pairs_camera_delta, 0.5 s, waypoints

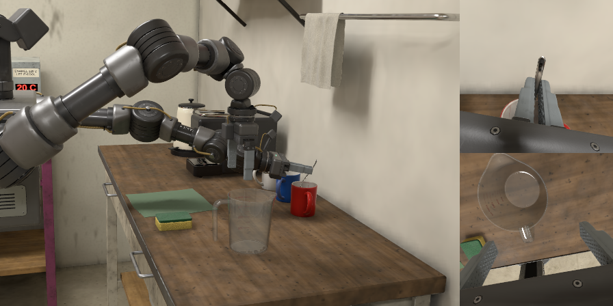R 24 39 1399, -3 97 22, 31 22 -92, 110. L 239 51 1746, 98 19 10, 6 23 -97, 7. Camera 575, 3 -97 -22

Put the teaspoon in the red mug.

R: position x=+0 y=-1 z=-1 | L: position x=-1 y=+35 z=+9 rotation rx=+0.0 ry=-0.1 rz=-0.1 grip=+17
